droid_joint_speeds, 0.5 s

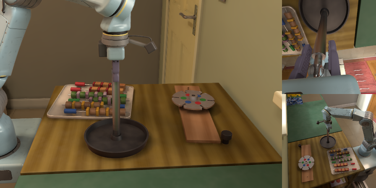R joints -6 20 -44 83 -17 99 111, 491 -205 212, 0 0 -100, 1 -100 0, 35. Torso joints 510. Base. Camera 472 -958 510, 10 90 -42, 99 -11 2

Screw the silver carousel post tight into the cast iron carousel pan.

[0.27, -0.04, 0.47, -0.05, -0.13, -0.03, -1.81, 0.52, 0.000, 0.000, 0.000, 0.000]
